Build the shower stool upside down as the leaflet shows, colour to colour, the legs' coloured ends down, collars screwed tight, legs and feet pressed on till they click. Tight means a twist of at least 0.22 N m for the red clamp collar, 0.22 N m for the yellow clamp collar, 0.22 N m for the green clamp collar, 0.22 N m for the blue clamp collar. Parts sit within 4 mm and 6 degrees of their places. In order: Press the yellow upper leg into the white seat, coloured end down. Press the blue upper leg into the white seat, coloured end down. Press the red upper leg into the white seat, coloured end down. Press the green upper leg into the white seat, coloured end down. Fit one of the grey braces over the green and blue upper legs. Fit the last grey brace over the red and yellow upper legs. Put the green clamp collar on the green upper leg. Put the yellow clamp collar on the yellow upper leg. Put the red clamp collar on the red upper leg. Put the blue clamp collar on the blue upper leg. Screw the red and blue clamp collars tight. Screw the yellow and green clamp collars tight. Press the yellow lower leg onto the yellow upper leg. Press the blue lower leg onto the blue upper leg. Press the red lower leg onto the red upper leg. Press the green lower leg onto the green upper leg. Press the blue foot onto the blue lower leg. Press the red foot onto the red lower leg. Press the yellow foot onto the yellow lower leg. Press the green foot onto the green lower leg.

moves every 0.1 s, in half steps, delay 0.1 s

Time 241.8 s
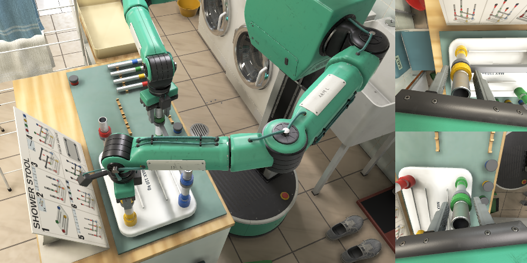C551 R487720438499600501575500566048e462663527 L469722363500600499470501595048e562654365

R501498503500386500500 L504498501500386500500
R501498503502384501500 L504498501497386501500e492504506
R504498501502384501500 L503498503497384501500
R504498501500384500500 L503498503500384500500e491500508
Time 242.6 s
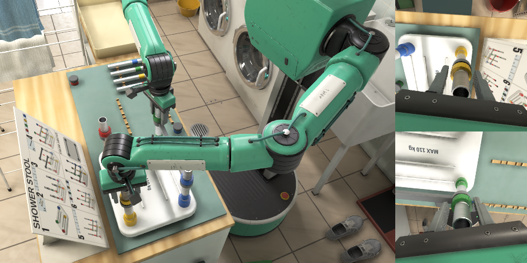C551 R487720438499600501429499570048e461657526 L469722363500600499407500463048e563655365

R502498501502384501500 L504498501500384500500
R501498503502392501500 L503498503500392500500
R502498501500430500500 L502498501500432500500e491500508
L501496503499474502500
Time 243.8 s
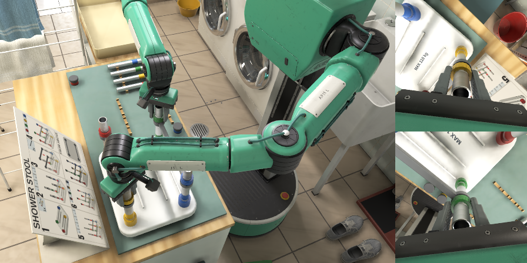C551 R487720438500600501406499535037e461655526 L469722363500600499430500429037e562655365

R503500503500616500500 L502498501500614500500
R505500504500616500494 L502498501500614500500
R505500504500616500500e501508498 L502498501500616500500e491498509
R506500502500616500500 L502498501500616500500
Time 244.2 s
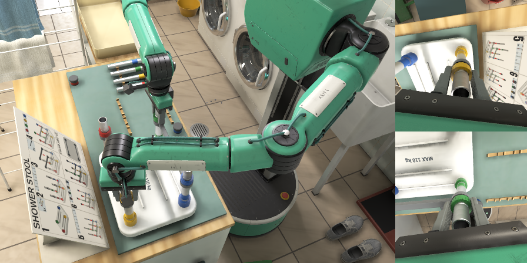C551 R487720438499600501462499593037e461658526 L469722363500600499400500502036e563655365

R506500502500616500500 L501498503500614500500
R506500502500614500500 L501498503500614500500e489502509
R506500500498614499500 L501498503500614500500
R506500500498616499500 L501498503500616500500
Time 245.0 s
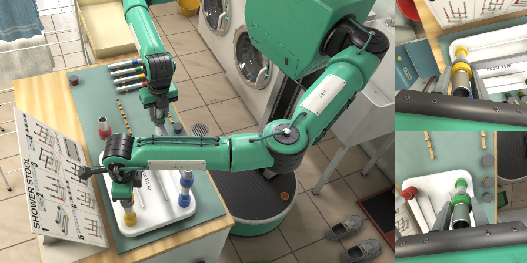C551 R487720438500600501595500531037e462663527 L469722363500600499510501600036e563654365

R503500499500616500500 L501498503501616498500
R503500499497616501500 L501498503500616500500
R501500498497616501500 L501498503500614500500e489500507
R501500498499616502500 L501498503501614498500
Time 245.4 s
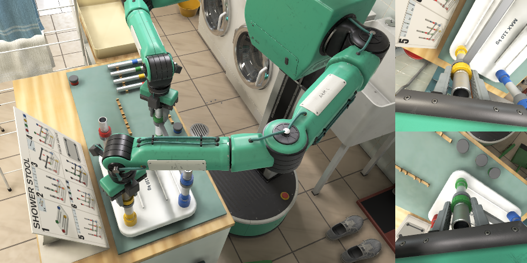C551 R488720438500600501587501451037e463667527 L469722363500600499579501561036e563654365

R501500498499616502500e505518497 L501498503501616498500
R500500500499614502500 L501498503500616500500
R500500500499614502500 L501498503500614500500e489500507
R499500502500616500500 L501498503501614498500
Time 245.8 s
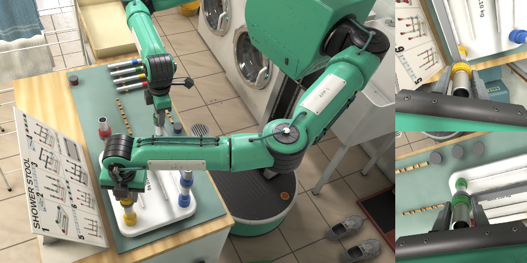C551 R488720438500600501524501403037e464671527 L469722363500600499599500483036e563654365

R499500502500616500500 L503498503501616498500
R499500502500616500500 L503498503500616500500e492500506
R499500504499616502500 L503498503500614500500
R499500504499608502500 L503498503500606500500
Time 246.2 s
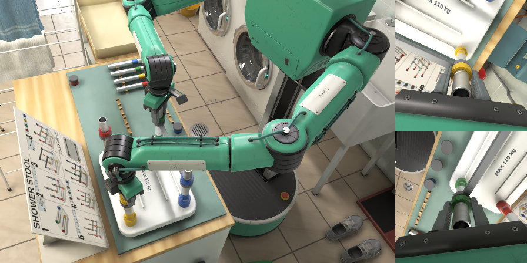C551 R488720438500600501445501417037e465676527 L469723363500600499555500416036e562653365

R499500504500568500500 L503498503500570500500
R501500504500528500500
hold
hold
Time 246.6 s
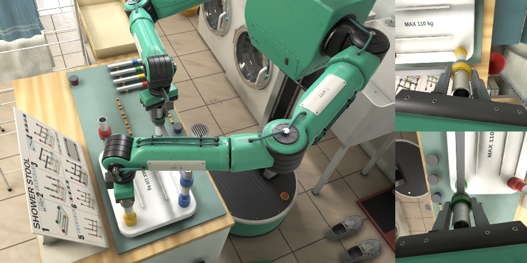C551 R488720437500600501416500446037e467680527 L469723363500600499517499401036e562654365

R501500504500452500511 L501498503500454500511e489498509
R501500503500408500500 L501498503500408500500
R501498503500386500500 L501496503500386500500
R502496501500384500500 L504498501500386500500
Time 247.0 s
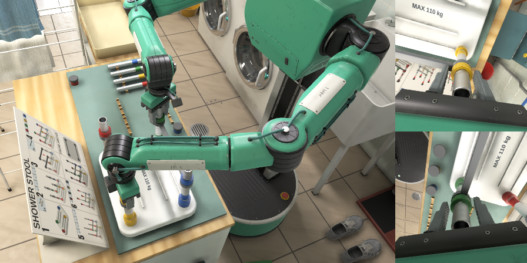C551 R488721438500600501444501417048e466678527 L469723363500600499555499417047e562653365

R503496499499384502500 L504498501500386500500e489500507
R503498499499384502500 L504498501500386500500
R502498501500386500500 L501496503498386499500
R501498503500386500500 L501498503498384499500
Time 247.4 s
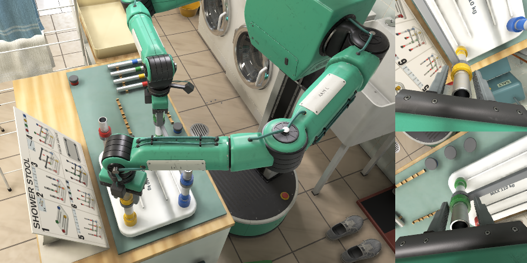C551 R488721437499600501524501403048e464673527 L469723363500600499599500483047e562653365

R501498503500386500500 L501498503500384500500e493502508
R502498501500384500500 L504498501499386502500
R502498501500384500500 L504496501499386502500
R502498501500386500500 L504498501500386500500e491502508
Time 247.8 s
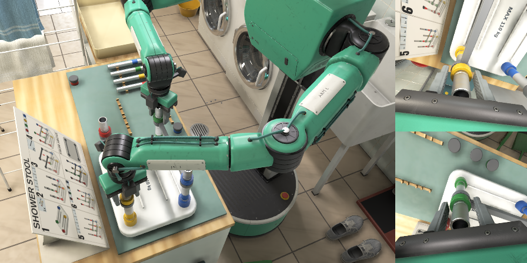C551 R487720437499600501587501451048e463668527 L469723363500600499580501561047e562654365

R502498501500386500500 L502498501500384500500
R501498503500386500500 L501498503500384500500
R501498503500384500500 L501498503500386500500
R502498501500384500500 L502498501500386500500e491504509
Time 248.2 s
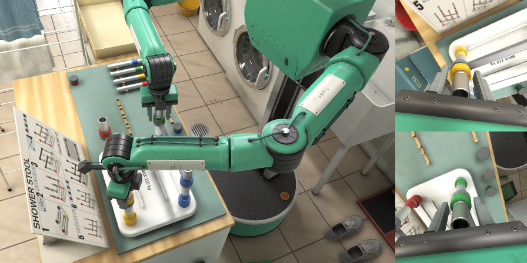C551 R487721438500600501595500530048e462665527 L469723363500600499509501600047e562654365

R502498501500386500500 L504498501500386500500
R502498501500386500500 L504498501499384502500
R502498501500386500500 L504498501500384500500e494500506
R502498501500386500500 L503498503500386500500
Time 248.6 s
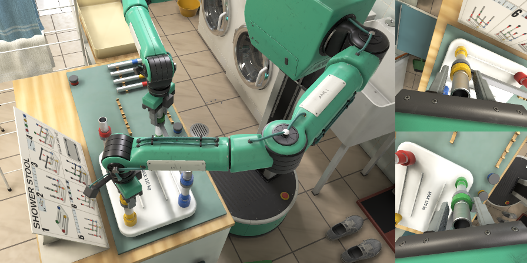C551 R487721438500600501543499591048e462661526 L469723363500600499433501574047e562655365

R504498501500384500500 L501496503500386500500
R503498503500384500500 L501498503499386502500
R502498501500386500500 L504498501499384502500e494504504
R502498501500386500500 L504498501500384500500
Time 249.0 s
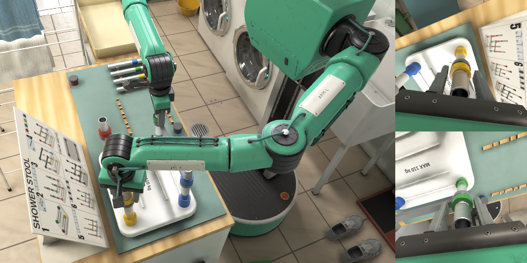C551 R488721438500600501463499593048e461659526 L469723363500600499400500502047e562655365

R502498501499386502500 L502498501500386500500
R501498503499384502500 L501500503500386500500e491504509
R501498503500384500500 L504498501500386500500
R501498503502392501500 L504496501499392502500
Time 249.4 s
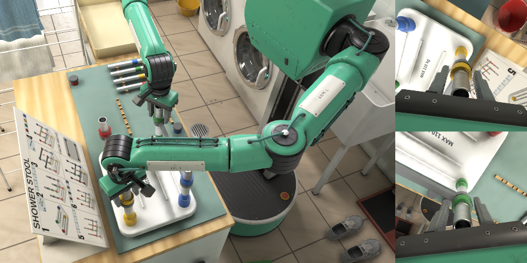C551 R487721437499600500407499536048e461656526 L469723363500600499430500428047e562655366

R502498501500432500500 L504498501500430500500
R503498499500474500500 L502498501500472500500
R502498501
hold
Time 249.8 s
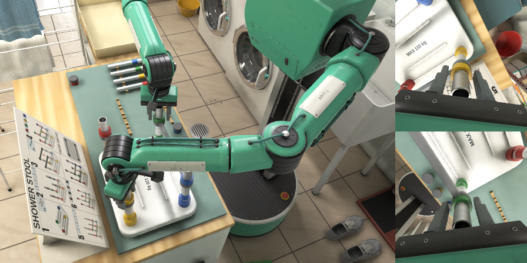C551 R487721437500600501400500495048e461655526 L469723363500600499465500406047e562656366

R501498503500508500483 L503496503500508500484
R501498503500544500500 L504496501500544500500e494496506
R503500503500586500500 L504496501500582500500
R503500503500608500500 L504498501500602500500
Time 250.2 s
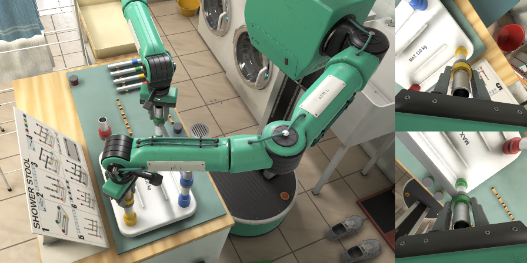C551 R487721438500600501401500516037e461655526 L469723363500600500447500415037e562656365

R505500504500612500500e500508500 L504498501499606502500e494496504
R505500504500614500500 L504498501499608502494
R505500504500614500500 L504498501500608500500
R506500502500612500500 L502498501500608500500
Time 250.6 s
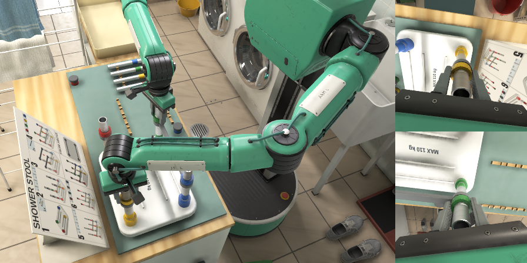C551 R487721438499600501443499582036e461656526 L469723363500600499403500475037e563654365

R506500502500612500500 L502498501500608500500e491502509
R506500502498614499500 L502496501500606500500
R506500500499614497500 L502496501500606500500
R506500500499612497500 L502498501500608500500e491496508
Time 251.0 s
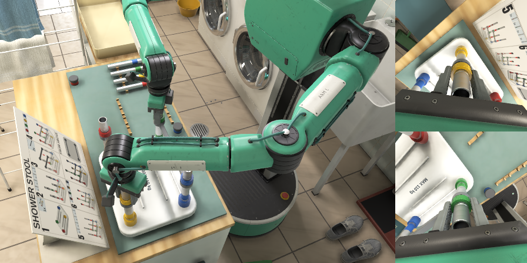C551 R487721438499600501520499598036e461659527 L469723363500600499413501549037e563655365

R506500500498612499500 L502498501500608500500
R507500498498612499500 L502498501500608500500
R505500497498614499500 L502498501500608500500
R505500497498614499500e503514499 L501498503500608500500e491500509
